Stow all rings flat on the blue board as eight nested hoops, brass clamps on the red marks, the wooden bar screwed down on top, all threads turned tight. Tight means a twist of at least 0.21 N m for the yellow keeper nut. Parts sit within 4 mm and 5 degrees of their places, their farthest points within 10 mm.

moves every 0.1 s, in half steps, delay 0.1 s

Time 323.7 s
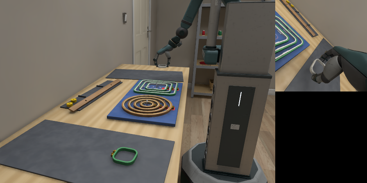C520 R539575585501600500402501521051t515514624i521580625m504580625e608444574

B432500493
B433500493
B436501492
B441501491
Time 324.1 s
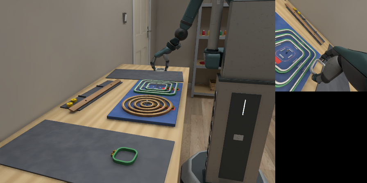C520 R533575559501600500403501523051t515514624i521580625m504580625e601444546

Rt502516498i499489499 B448500494
B455500496
B464500495
B474500496
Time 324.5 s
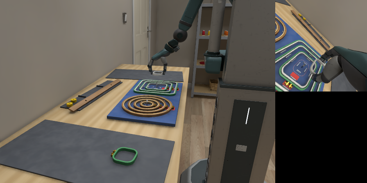C520 R527575539501600500403501525051t516514624i521580626m504580625e596444525

B485500498
hold
hold
hold
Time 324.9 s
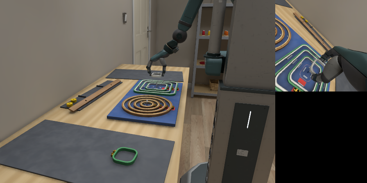C520 R525575532501600500404501526051t516514624i521580626m504580625e594444518

Rt500517497m501495499
hold
hold
hold
